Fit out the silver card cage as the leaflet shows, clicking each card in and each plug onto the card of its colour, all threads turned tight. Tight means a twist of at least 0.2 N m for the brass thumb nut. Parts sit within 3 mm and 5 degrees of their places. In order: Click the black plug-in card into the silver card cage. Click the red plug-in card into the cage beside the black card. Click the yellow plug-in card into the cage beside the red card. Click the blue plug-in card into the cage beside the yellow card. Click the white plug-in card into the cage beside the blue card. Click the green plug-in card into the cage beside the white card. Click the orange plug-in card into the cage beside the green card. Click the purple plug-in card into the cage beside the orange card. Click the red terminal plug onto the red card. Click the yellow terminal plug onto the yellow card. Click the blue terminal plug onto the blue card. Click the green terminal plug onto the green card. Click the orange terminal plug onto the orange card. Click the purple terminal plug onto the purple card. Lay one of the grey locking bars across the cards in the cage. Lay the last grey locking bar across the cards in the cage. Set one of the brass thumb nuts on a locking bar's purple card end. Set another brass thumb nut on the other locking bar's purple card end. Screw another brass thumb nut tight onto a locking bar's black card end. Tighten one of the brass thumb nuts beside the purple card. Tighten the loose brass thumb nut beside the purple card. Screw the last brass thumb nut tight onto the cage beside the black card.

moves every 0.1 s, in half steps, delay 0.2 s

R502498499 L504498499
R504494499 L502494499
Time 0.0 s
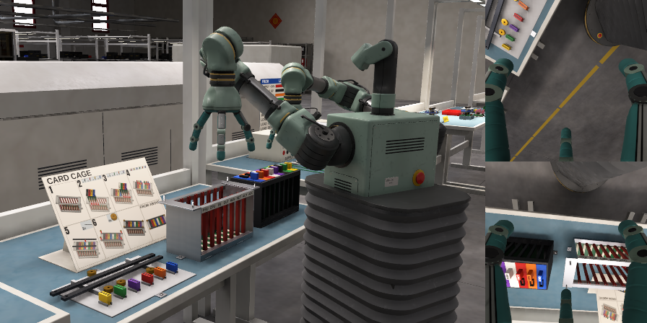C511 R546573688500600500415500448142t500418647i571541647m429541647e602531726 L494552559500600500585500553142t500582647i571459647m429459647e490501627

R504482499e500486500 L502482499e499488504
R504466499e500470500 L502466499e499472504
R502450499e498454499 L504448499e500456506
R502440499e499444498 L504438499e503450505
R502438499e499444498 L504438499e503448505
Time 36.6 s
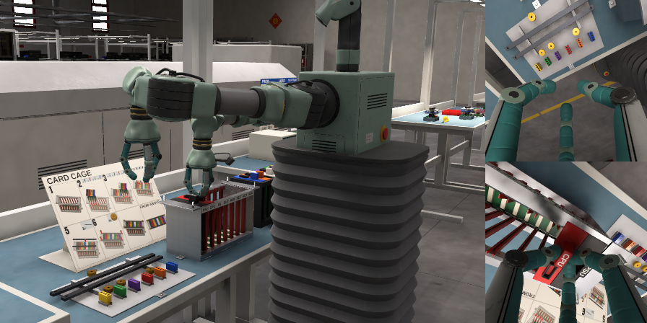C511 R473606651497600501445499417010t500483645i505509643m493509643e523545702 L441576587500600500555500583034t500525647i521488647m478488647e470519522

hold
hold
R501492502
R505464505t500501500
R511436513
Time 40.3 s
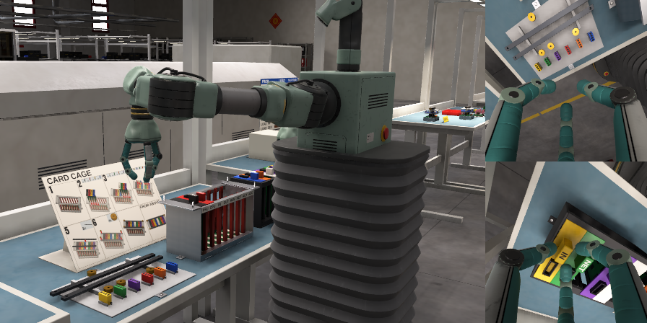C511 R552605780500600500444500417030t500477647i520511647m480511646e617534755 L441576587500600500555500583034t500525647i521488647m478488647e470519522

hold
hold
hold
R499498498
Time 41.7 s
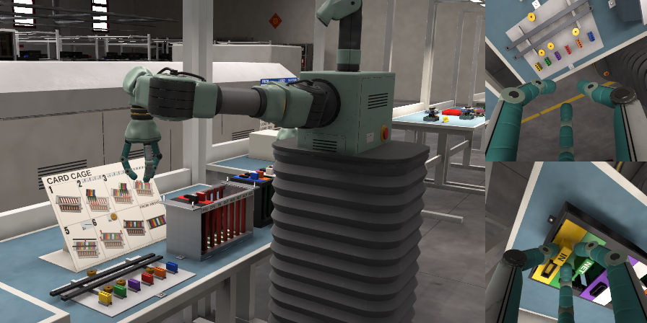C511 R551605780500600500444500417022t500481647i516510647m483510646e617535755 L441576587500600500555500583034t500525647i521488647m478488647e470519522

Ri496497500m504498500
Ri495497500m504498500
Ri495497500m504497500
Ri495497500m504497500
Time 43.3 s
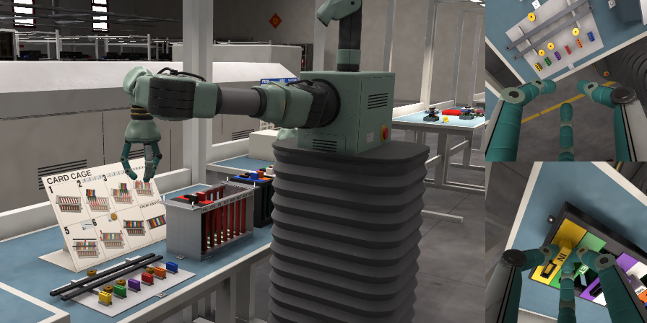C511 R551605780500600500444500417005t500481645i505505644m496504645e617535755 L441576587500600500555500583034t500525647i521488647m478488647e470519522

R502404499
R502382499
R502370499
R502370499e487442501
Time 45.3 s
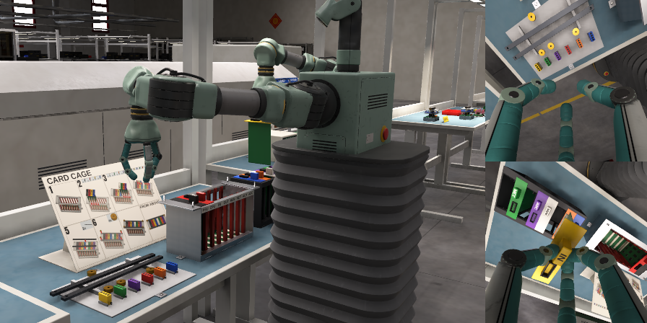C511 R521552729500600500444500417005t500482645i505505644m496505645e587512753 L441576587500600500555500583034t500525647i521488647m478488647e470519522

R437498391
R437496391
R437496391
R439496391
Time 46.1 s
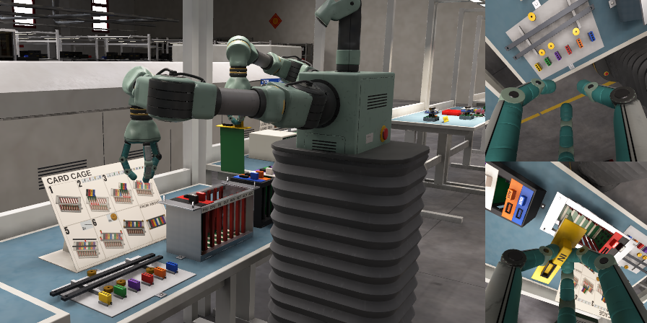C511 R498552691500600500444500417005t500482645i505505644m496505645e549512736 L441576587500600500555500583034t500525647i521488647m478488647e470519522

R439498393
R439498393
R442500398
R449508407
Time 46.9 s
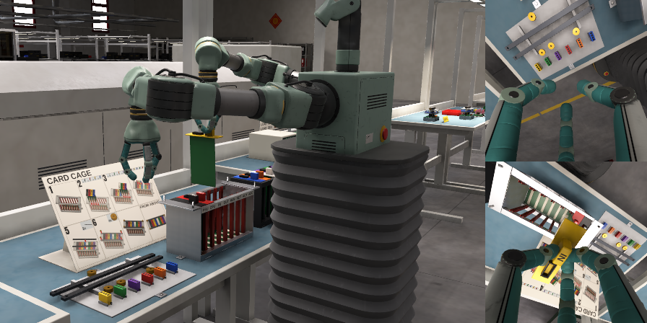C511 R477558658500600500444500417005t500482645i505505644m496505645e525514708 L441576586500600500555500583034t500525647i521488647m478488647e470519522

hold
hold
R504496499
R504498499499500502500
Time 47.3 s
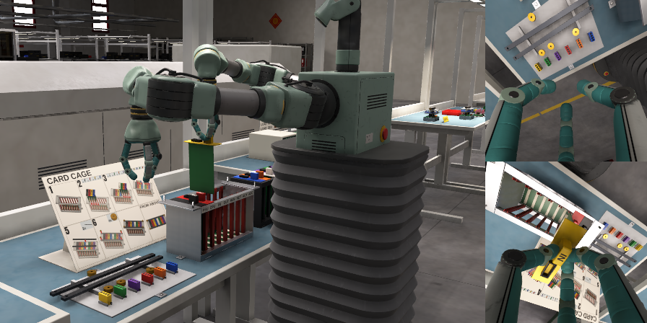C511 R477560658500600500444500417005t500482645i505505644m496505645e525516708 L441576587500600500555500583034t500525647i521488647m478488647e470519522

R503504503497500503500
R503510505496502507500
R503522505
R504532501
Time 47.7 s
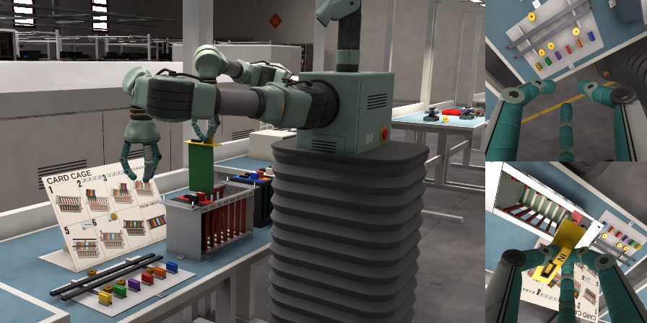C511 R477562658497600498443497418005t500482645i505505644m496505645e525518709 L441576587500600500555500583034t500525647i521488647m478488647e470519522

R504540499
R504546499
R502560501
R504576501
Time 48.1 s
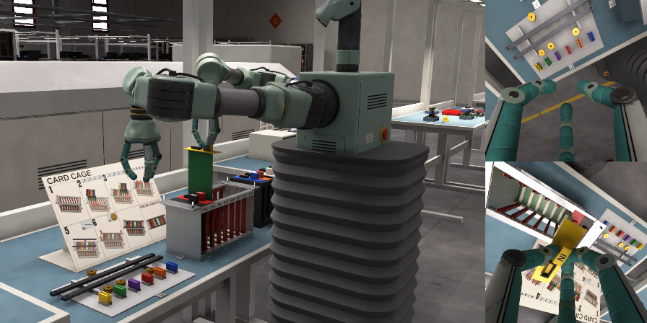C511 R477570658497600498443497418005t500482645i505505644m496505645e525523711 L441576587500600500555500583034t500525647i521488647m478488647e470519522

R504594501e502576499
R504606501e507588498
R504608501
R504604501
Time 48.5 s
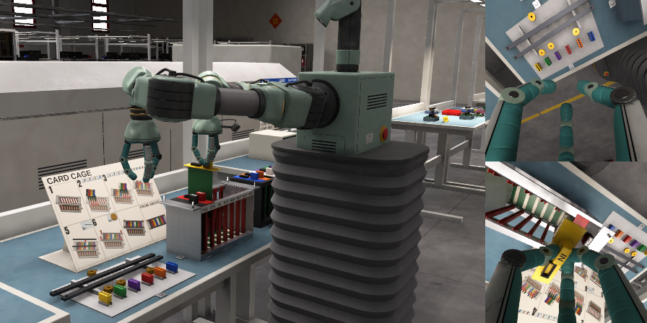C511 R477587658497600498443496418005t500482645i505505644m496505645e526536711 L441576587500600500555500583034t500525647i521488647m478488647e470519522

R503594503i460475448
R503574505
R503558505
R503550505
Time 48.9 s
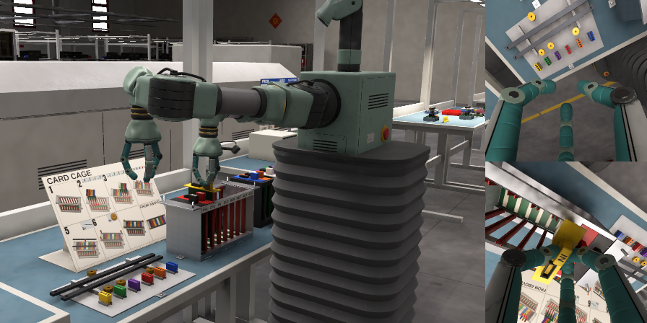C511 R477602658497600498443497418005t500482645i505505644m496505645e527547710 L441576587500600500555500583034t500525647i521488647m478488647e470519522

R503544503
R503540503
R504532501
R502530499
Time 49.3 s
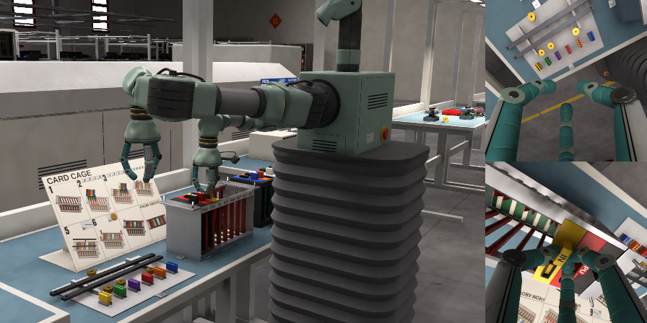C511 R477606658496600498443496418005t500482645i505505644m497505645e528551710 L442576587500600500555500583034t500525647i521488647m478488647e470519522

R501530496
R499528496
R501514498
R502502499i460476449m539475446
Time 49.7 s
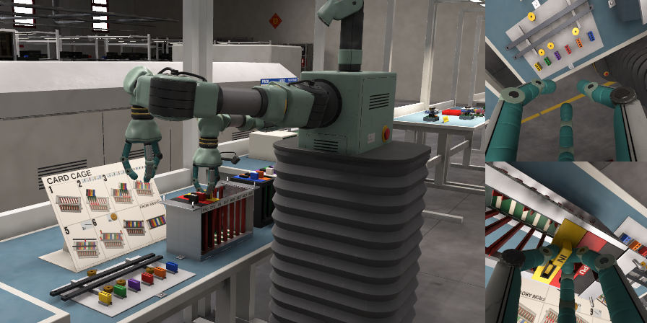C511 R477606658496600498443496418004t500481644i505504644m497504645e528551709 L442576587500600500555500583034t500525647i521488647m478488647e470519522

R502498499
hold
hold
hold
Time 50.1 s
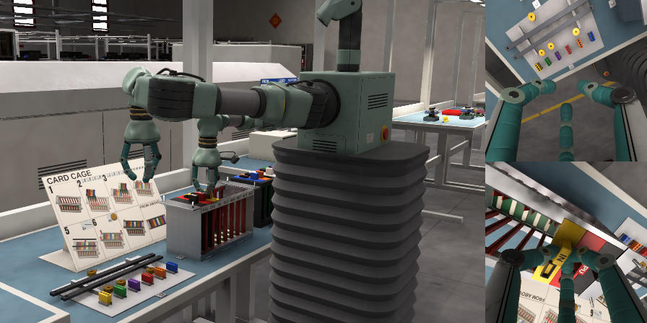C511 R477606658497600498443497418004t500481644i505504644m497504645e528550709 L441576587500600500555500583034t500525647i521488647m478488647e470519522

R502500499t500523488i475485479m526484477
Rt500499500i499500500m501500500
Rt500498500i501500500m499500500
Rt500498500i502501500m498501500
Rt500498499i502501499m498501499
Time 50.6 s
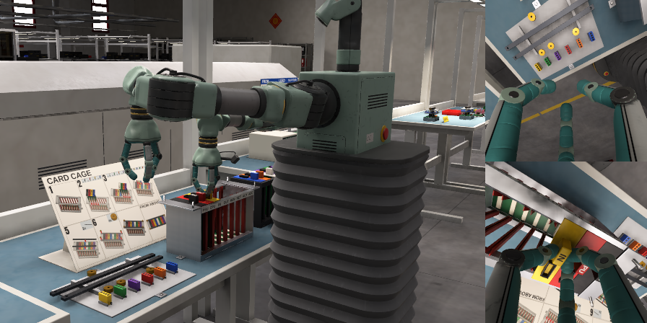C511 R477606658496600498443497418009t500478645i507505645m495505646e528550709 L441576587500600500555500583034t500525647i521488647m478488647e470519522

R504498501t500495500i508504500m493504499
Rt500493501i510505501m488506500
Ri510505502m488506501
R505478504t500499502
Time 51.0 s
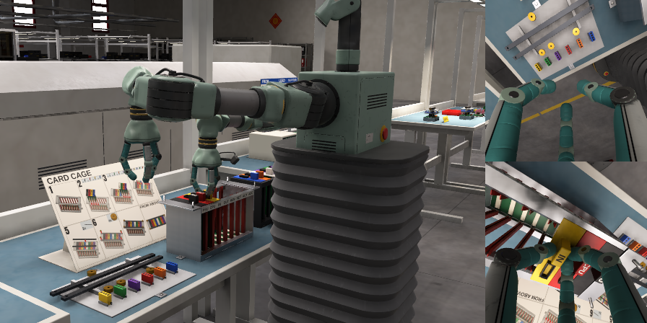C511 R477607658497600498443497418021t500473645i513508645m489508645e528551710 L441576587500600500555500583034t500525647i521488647m478488647e470519522

R507446506t500503501i504502501
R517434528t500505501
R536452562t500505500
R554480594501500498500t500503500
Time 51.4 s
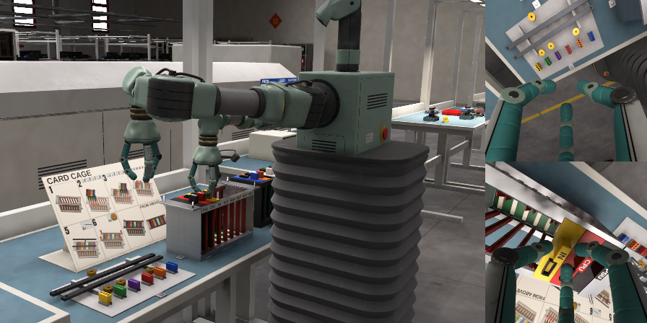C511 R478600659496600498443496418032t500474647i519511646m481512646e528546712 L441576587500600500555500583034t500525647i521488647m478488647e470519522

R565494610
R566496612
R566498612501498498500
R564498612m499500500
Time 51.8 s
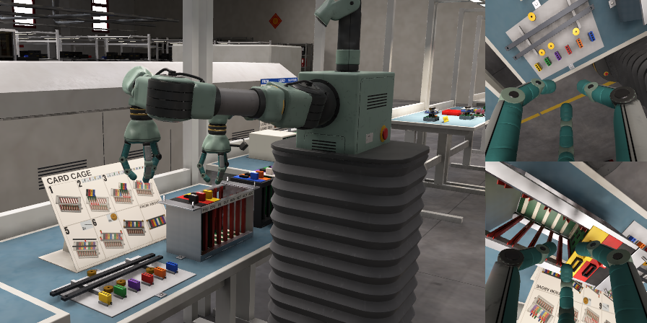C511 R488597678497600498443497418030t500477647i520512646m480512646e540544728 L441576587500600500555500583034t500525647i521488647m478488647e470519522

R564498612
R564496612501500498500
R564498612
R564498612
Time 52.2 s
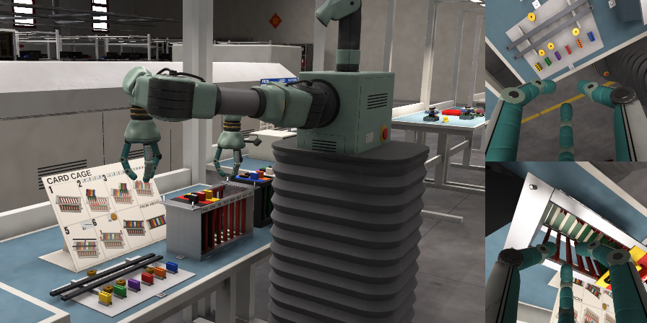C511 R498597696498600498444497417030t500477647i520512646m480512646e557542742 L441576587500600500555500583034t500525647i521488647m478488647e470519522

R566498612502500499500
R562502605
R555508592
R539524567501500498500
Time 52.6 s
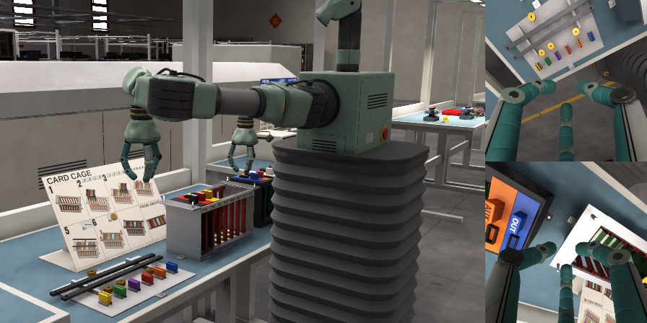C511 R510597717498600499444498417031t500477647i520512646m480512646e575540751 L441576587500600500555500583034t500525647i521488647m478488647e470519522

R523544536
R507546510
R504530501
hold
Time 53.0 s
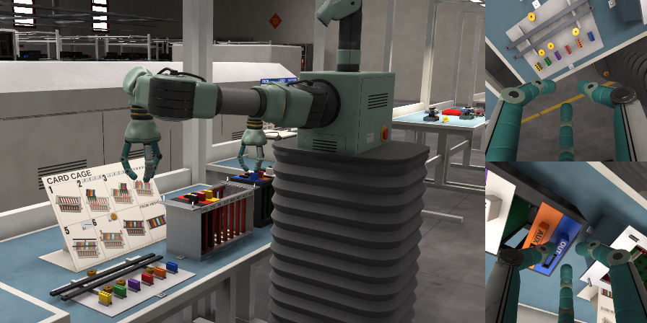C511 R516603728499600499444499417031t500477647i520512646m480512646e583543753 L441576587500600500555500583034t500525647i521488647m478488647e470519522

hold
hold
hold
hold
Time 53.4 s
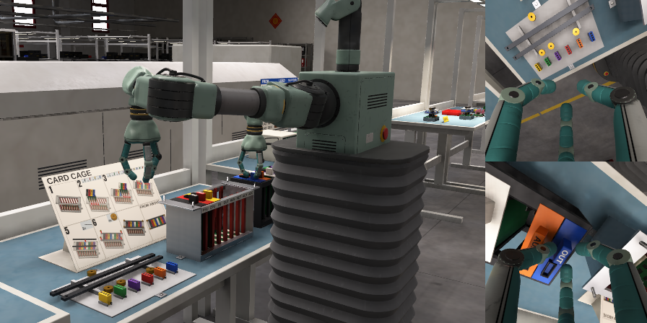C511 R516605728499600500444499417030t500477647i520512646m480512646e583543752 L441576587500600500555500583034t500525647i521488647m478488647e470519522

hold
R504498501t500499500
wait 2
Rt500504500i497498500m504497500
hold
Rt500504500i497498500
Rt500505500i497498500m504498500
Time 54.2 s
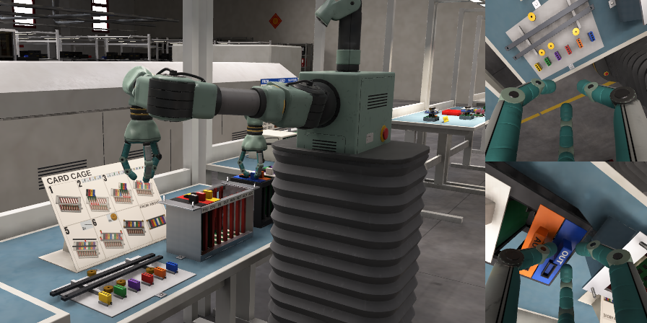C511 R516605728499600500444499417025t500480646i518511646m482510646e583543752 L441576587500600500555500583034t500525647i521488647m478488647e470519522

Rt500505500i497498500m504498500
Rt500499500i499499500m504498500
Rt500509496i490494495m510494495
Rt500526484i470483477m529482477
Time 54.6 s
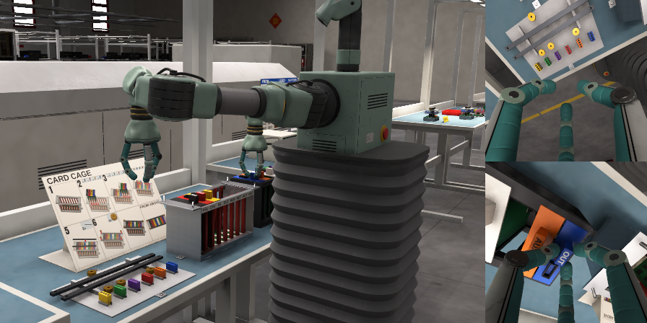C511 R516605728499600500444499417020t500482647i516510647m485509647e583543752 L441576587500600500555500583034t500525647i521488647m478488647e470519522

Rt500539470i459476457m540476456
Rt500541465i463475457m536475455
Rt500541466i468474463m533474460
Rt500539468i466475459m535475457
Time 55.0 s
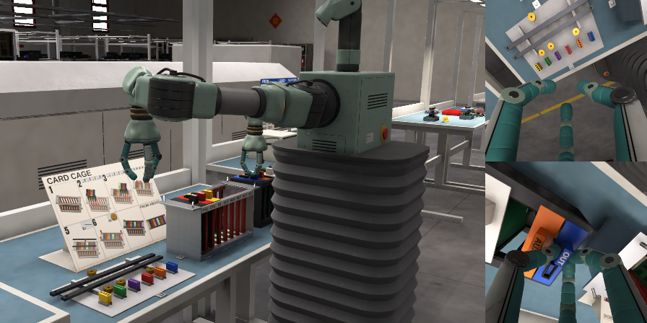C511 R516606729500600500444499417007t500485645i505508641m495508642e583544752 L441576587500600500555500583034t500525647i521488647m478488647e470519522

R502482499
R502454499
R502420501
R502392501
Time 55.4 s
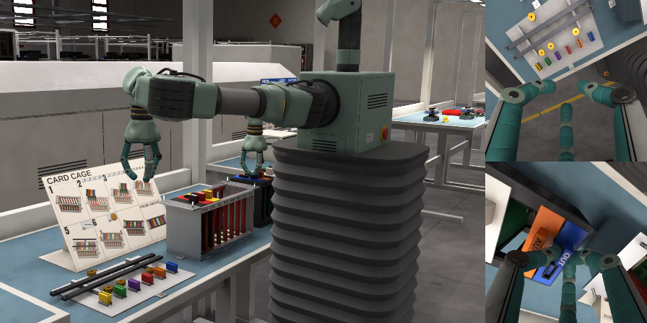C511 R516603728499600500444499417007t500485645i504509641m495509642e583542753 L441576587500600500555500583034t500525647i521488647m478488647e470519522

R502376499
R502370499
R502370499
R502370499
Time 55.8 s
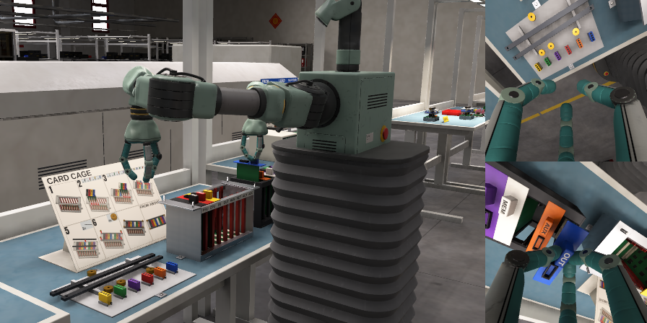C511 R516585729499600500444499417007t500485645i504509641m495509642e583530754 L441576587500600500555500583034t500525647i521488647m478488647e470519522

R500378494
R494390484
R483414464
R470442436
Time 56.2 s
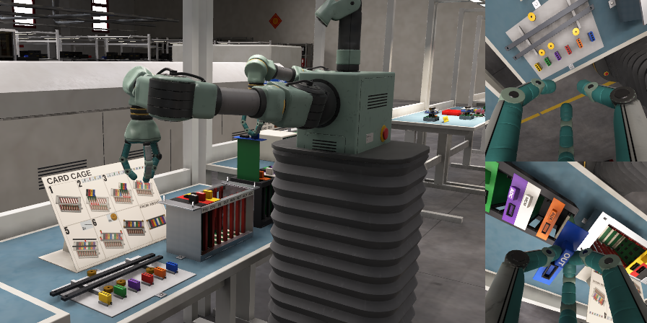C511 R516560727499600500444499417007t500485645i504509641m495509642e580516753 L441576587500600500555500583034t500525647i521488647m478488647e470519522

R456470413
R448486398
R444496391
R444498389
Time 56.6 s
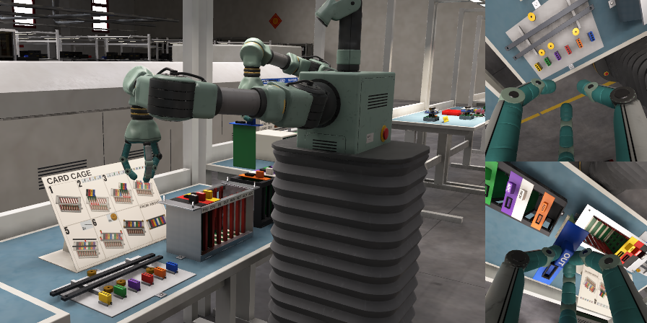C511 R509552716499600500444499417007t500485645i504509641m495509642e568511747 L441576587500600500555500583034t500525647i521488647m478488647e470519522

R445498387
R444496389
R446496389
R446496391
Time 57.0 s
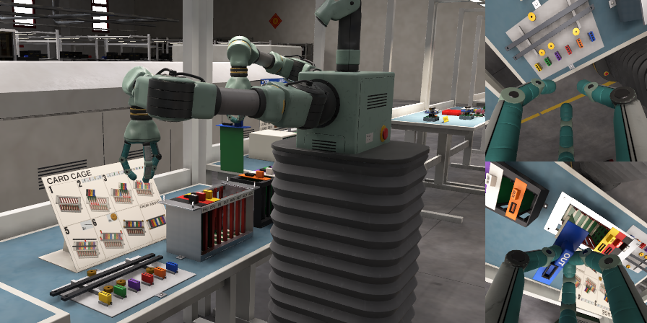C511 R498552695500600500444500417007t500485645i504509641m495509642e549511736 L441576587500600500555500583034t500525647i521488647m478488647e470519522

R447500394
R448504398
R461520418
R479542450
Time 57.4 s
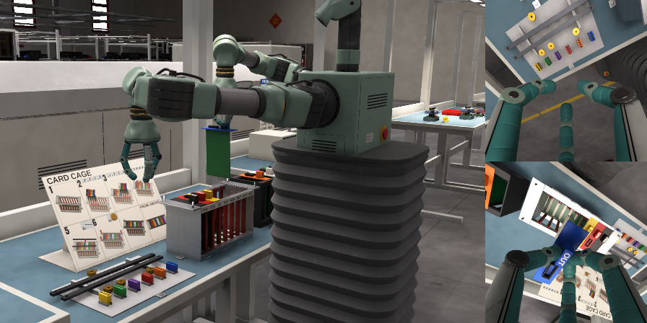C511 R487552675500600500444500417007t500485645i504509641m495509642e534510721 L441576587500600500555500583034t500525647i521488647m478488647e470519522

R493548479
hold
R504508501
hold
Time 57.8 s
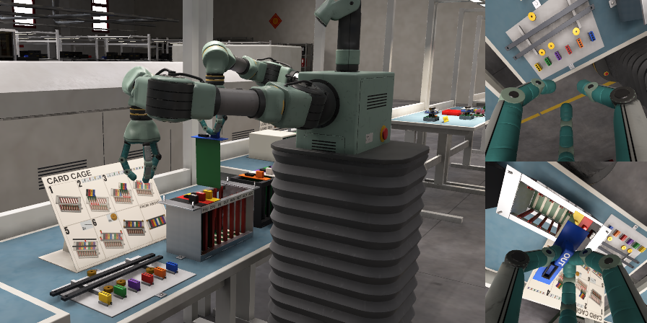C511 R483560665500600500444500417007t500485645i504509641m495509642e530516717 L441576587500600500555500583034t500525647i521488647m478488647e470519522

R504496499500500500500
hold
R504500501
R505508505501498504500
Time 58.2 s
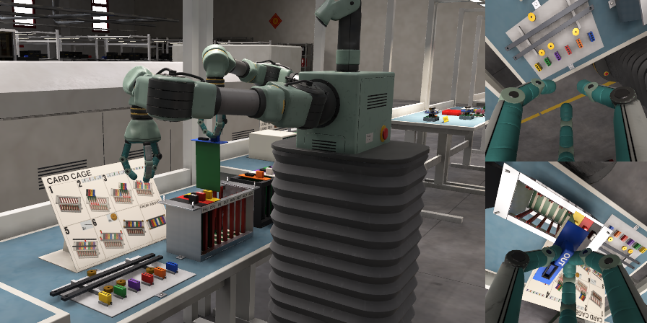C511 R483560666500600500444499417007t500485645i504509641m495509642e530516717 L441576587500600500555500583034t500525647i521488647m478488647e470519522

R504518507e499526504
R505528505e499534504
R506538502e498536501
R504544499
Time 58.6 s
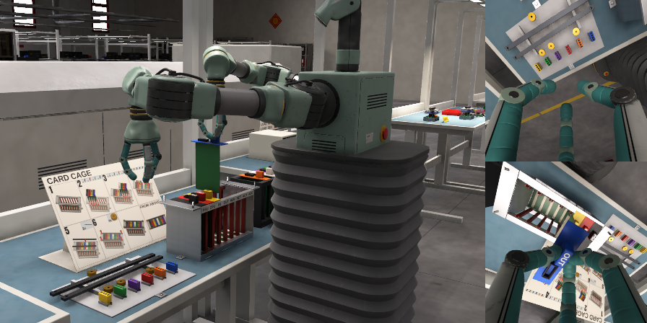C511 R483563666498600500444499417007t500485645i504509641m495509642e530519718 L441576587500600500555500583034t500525647i521488647m478488647e470519522

R504552501
R504566501
R504586501
R504602501
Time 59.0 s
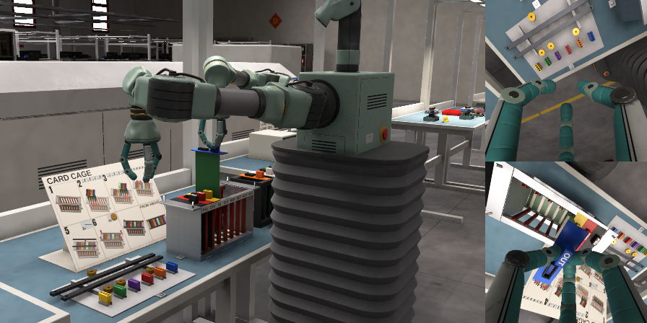C511 R483574666498600500445499417007t500485645i504509641m495509642e530527718 L441576587500600500555500583034t500525647i521488647m478488647e470519522

R504608501
R504606501
R504602501t500538470
R503586505
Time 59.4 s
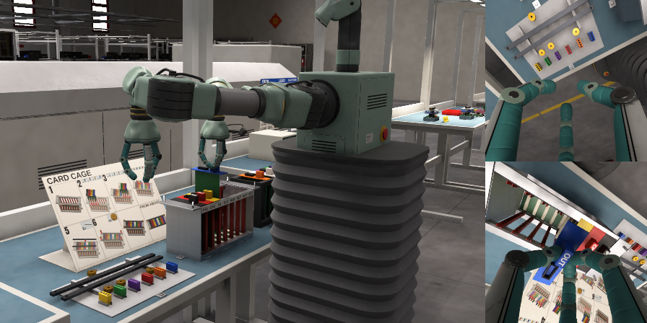C511 R483592666498600500445498417007t500486644i504509641m495509642e531540718 L442576587500600500555500583034t500525647i521488647m478488647e470519522

R503568505
R503554505
R505548504
R505542504
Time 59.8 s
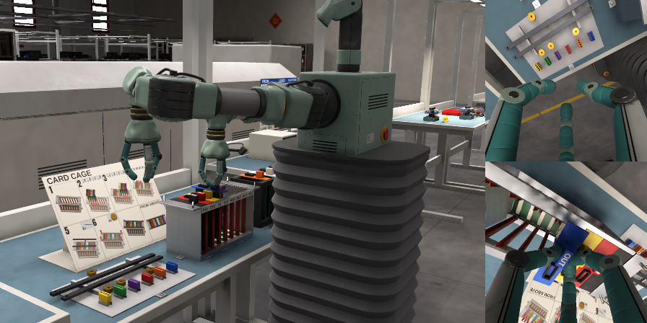C511 R483603666498600500445499417007t500486644i504509641m495509642e533548718 L441576587500600500555500583034t500525647i521488647m478488647e470519522

R504536501
R504530501
R502530499
R501528498t500537470
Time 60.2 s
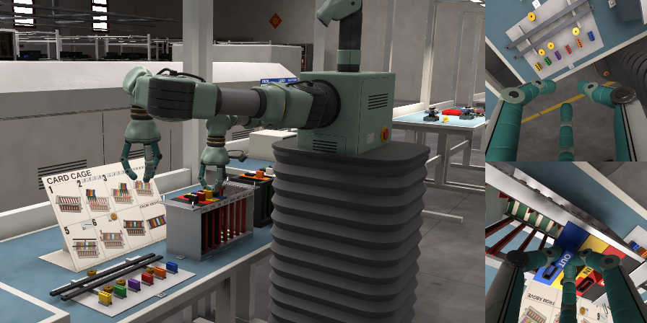C511 R483607666497600500445498417007t500486644i504509641m495509642e533550718 L442576586500600500555500583034t500525647i521488647m478488647e470519522

R501520498
R502506499
R502498499
R502498499
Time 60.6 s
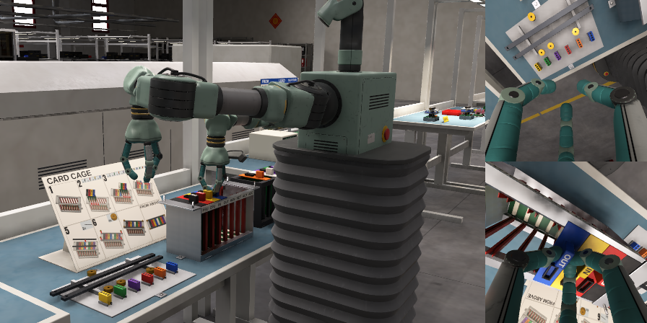C511 R483607666497600500444499417007t500486644i504509641m495509642e533549717 L442576587500600500555500583034t500525647i521488647m478488647e470519523

hold
R504498499
hold
hold
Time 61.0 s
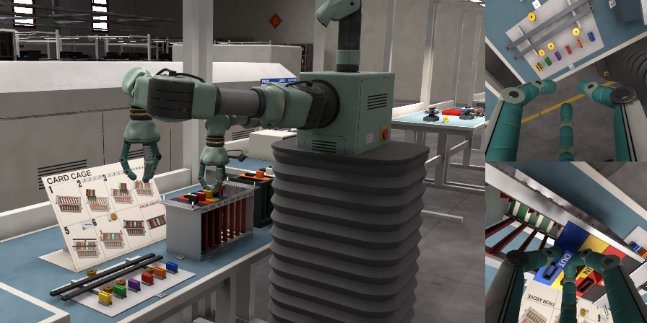C511 R483606666498600500444499417007t500486644i504509641m495509642e533549717 L441576587500600500555500583034t500525647i521488647m478488647e470519522

Rt500521488i480484483m521484482
Rt500501500i499500500m501500500
R502500499t500499500i501501500m499501500
Rt500498500i502501500m498501500
Rt500497499i502501499m498501499
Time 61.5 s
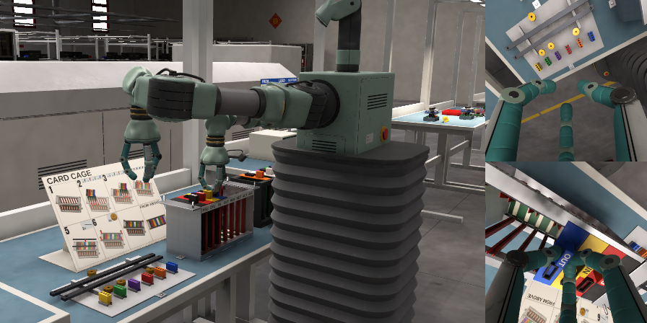C511 R483606666498600500445499417011t500484645i505511642m493511643e533549717 L441576587500600500555500583034t500525647i521488647m478488647e470519522

Ri502501500
hold
hold
R504478501t500499501i506500502m494501502
